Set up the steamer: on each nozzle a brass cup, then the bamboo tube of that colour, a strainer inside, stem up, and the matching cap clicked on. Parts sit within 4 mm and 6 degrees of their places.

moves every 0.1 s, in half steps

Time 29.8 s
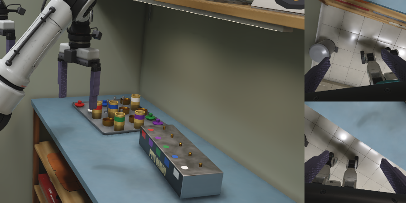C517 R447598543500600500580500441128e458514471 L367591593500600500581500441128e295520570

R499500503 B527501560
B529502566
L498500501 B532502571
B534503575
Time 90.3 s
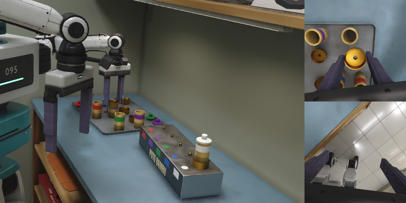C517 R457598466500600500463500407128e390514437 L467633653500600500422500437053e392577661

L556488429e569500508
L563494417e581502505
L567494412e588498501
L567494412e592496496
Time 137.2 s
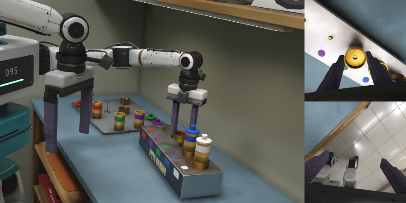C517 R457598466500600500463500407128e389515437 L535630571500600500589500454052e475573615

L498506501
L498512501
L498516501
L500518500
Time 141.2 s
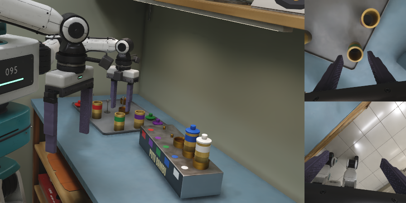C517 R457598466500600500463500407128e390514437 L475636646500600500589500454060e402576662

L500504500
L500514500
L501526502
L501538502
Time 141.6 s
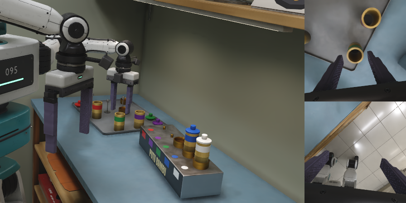C517 R457598466500600500463500407128e390514437 L475639646500600500589500454060e402576662

L498542501
L500534500
L500524500500500500474
L500514500
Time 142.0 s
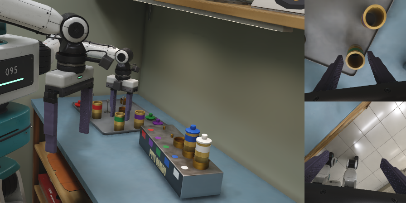C517 R457598466500600500463500407128e390514437 L475646646500600500589500454060e402575662

hold
hold
L500500500
hold
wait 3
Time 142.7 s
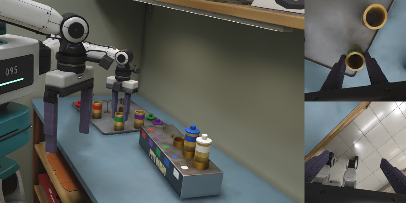C517 R457598466500600500463500407128e390514437 L475647646500600500589500454044e402575662

L502484499
L506466494
L518452477e524504501
L532444461e546506502
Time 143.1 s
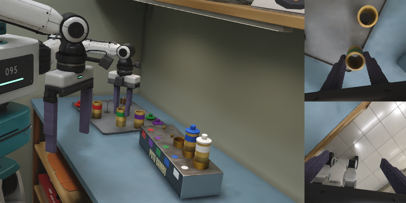C517 R457598466500600500463500407128e390514437 L478639643500600500589500454044e404576662

L546442445e565504499
L554444435
L556444431
L558448430
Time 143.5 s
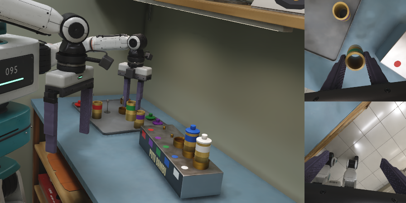C517 R457598466500600500463500407128e390514437 L489627629500600500589500454044e420576661

L561458428
L562470423
L565480420
L565486420
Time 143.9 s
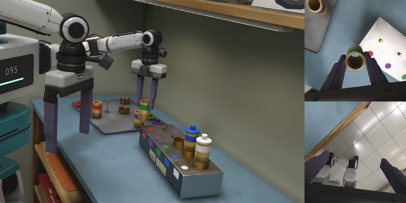C517 R457598466500600500463500407128e390514437 L502620612499600500589501454044e441574653

L565486420
L565484420
L567484419e572486438
L567484419
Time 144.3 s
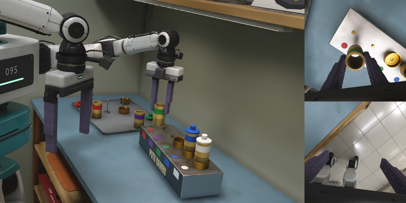C517 R457598466500600500463500407128e390514437 L517617594499600500589501454044e459572640

L567482419
L565486420
L562494425
L555504434
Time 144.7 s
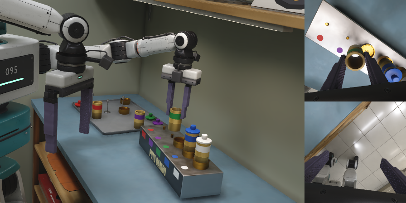C517 R457598466500600500463500407128e390514437 L530615577499600500589501454044e472570622

L543514452
L528518470
L513514487
hold
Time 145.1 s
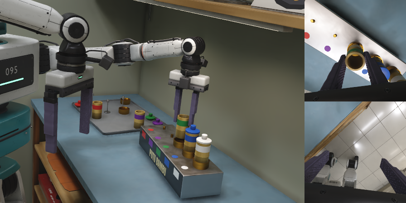C517 R457598466500600500463500407128e390514437 L535618571500600500589500454044e476570613

hold
hold
L500504500
L499512498
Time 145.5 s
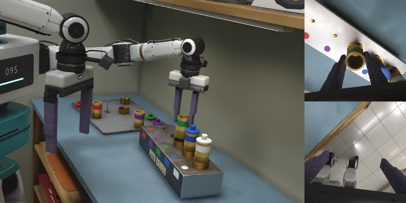C517 R457598466500600500463500407128e390514437 L535619571500600500589500454044e476570613

L499518498
L500520500
L500520500
L500518500e495498508
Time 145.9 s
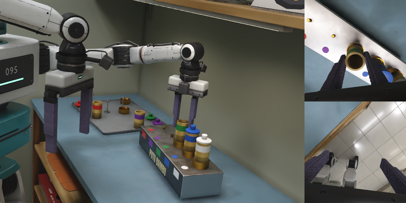C517 R457598466500600500463500407128e390514437 L535623571500600500589500454044e476572614

Le497498507
L500502500
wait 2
L501500502500500500512
hold
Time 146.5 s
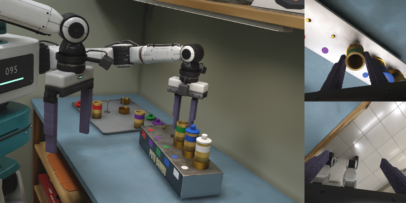C517 R457598466500600500463500407128e390514437 L535624571500600500589500454044e476572614

L500500500
hold
hold
hold
L500496500
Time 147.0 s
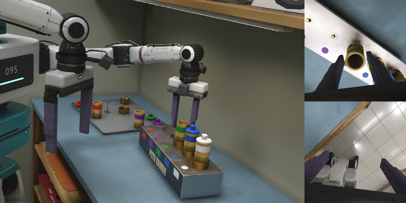C517 R457598466500600500463500407128e390514437 L535624571500600500589500454056e476572614

L500482500
L499464503
L500448512502502499500
L500444526502504499472
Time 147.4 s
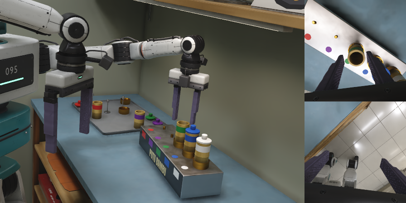C517 R457598466500600500463500407128e390514437 L535615573500600501588500453056e476569614

L500456557503508498500
L499474588505512497500
L496496605505516497500
L494508610505518497500
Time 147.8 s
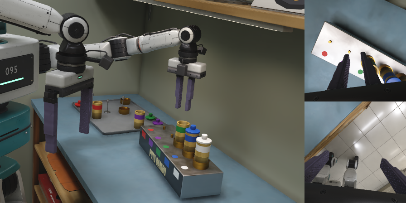C517 R457598466500600500463500407128e390514437 L535611592503600503583499445028e471567622

L491516612508518497500
L488518612508518497500
L484518610507518496500
L480516610506518494500e448506559
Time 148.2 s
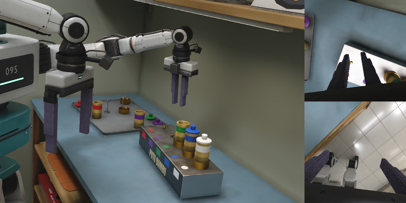C517 R457598466500600500463500407128e390514437 L532615616507599508575500434028e462570636

L474516609506518494500e442506558
L472516608507520496500
L468516606508520495500
L464516604507520493500
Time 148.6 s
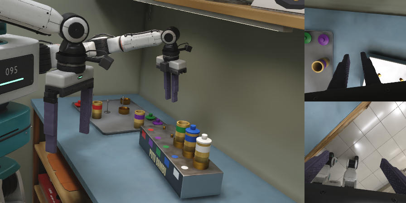C517 R457598466500600500463500407128e390514437 L526618640513599511564500423028e449573648

L458516602506520494500
L455516600506520494500
L451516598505520492500
L446516594505520492500
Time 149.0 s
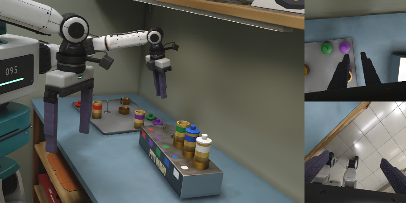C517 R457598466500600500463500407128e390514437 L516622662520597512552500414028e432575657

L440516592505520492500
L437516587505520492500e418516517
L432516583503520493500e420520513
L430516580503520493500
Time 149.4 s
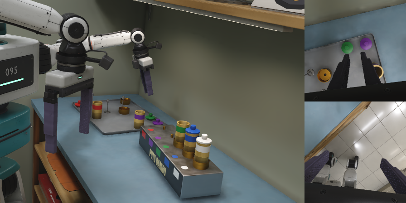C517 R457598466500600500463500407128e390514437 L502625681527596511538499407028e414578662

L425518579505520492500
L421518574505520492500
L418516569503520493500e427520494
L416514565502520492500e435524491
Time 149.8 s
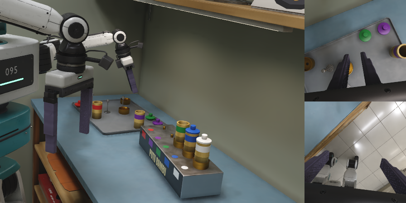C517 R457598466500600500463500407128e390514437 L485629697535593508523500403028e397582662

L412516563502520492500e438524488
L409516558503520493500e444522486
L407516555501518494500
L405516551500518493500
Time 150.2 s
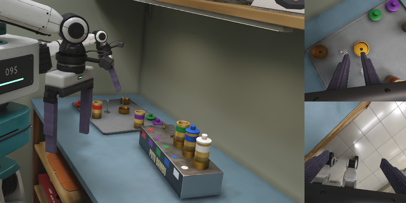C517 R457598466500600500463500407128e390514437 L465632710541591503509499400028e384587659

L404516547502518492500
L402516543502518492500
L406516539501518494500
L413514534500516496500
